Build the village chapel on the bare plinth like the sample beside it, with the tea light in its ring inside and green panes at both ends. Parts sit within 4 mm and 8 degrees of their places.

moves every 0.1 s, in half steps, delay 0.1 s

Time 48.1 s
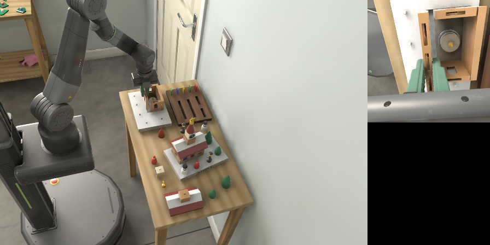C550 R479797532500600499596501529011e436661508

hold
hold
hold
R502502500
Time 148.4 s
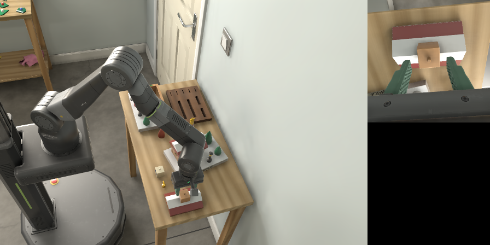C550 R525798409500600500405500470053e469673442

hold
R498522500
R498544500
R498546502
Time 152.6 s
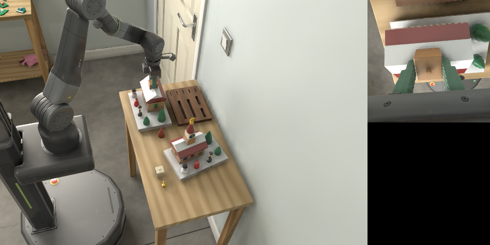C550 R487783539500600500529500404037e434658504

hold
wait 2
R500498496
R500498494
hold
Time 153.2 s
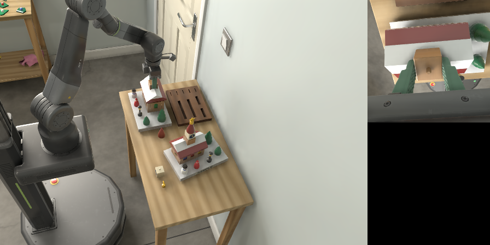C550 R487784539500600500529500404037e434658504

hold
hold
R498502498
R498506496
R498508496
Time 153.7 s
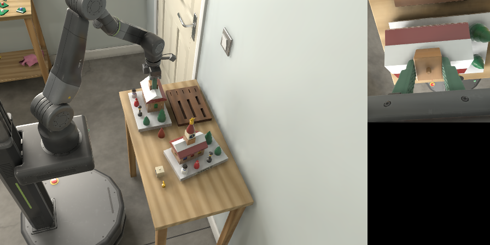C550 R487784538500600500529500404037e434658504

R498506498
R498506498
R498506498
R500506498
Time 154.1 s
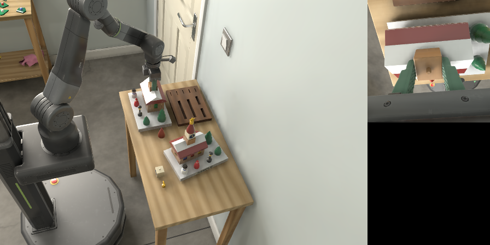C550 R487786538500600500529500404037e435659505

R500504498
R498502498
hold
hold
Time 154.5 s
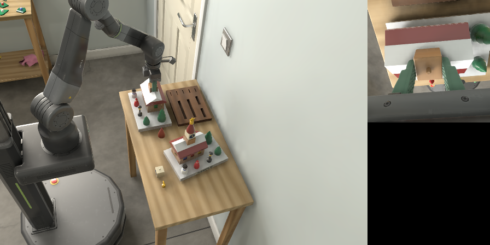C550 R487788538500600500529500404037e435659506

R498500498500500500511
hold
hold
hold
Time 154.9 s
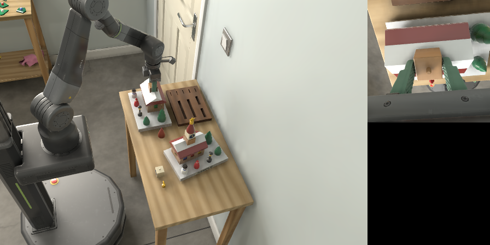C550 R487788538500600500529500404048e436660506

hold
hold
R500482498
R500454498
R501432488
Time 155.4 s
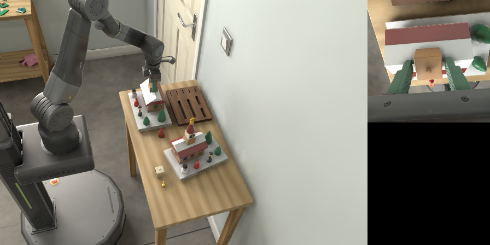C550 R487785538500600499529499404048e434658504

R502422470
R505440441
R509478411
R512512391
